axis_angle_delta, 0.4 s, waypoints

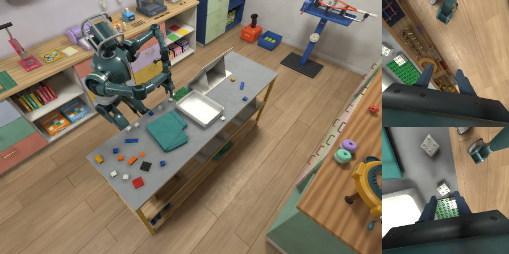R 431 82 880, 2 2 -100, -90 43 -1, 42. L 335 276 924, 0 0 -100, -37 93 0, 54. Base. Camera 978 -1088 2114, -18 58 -80, 95 30 1

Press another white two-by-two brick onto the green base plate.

right position: -1.5 -11.0 1.6; gripper: 5.3
left position: 1.9 -11.7 -1.6; rotation: 0.00 0.00 1.00 28.3
base: 0.0 0.0 0.0
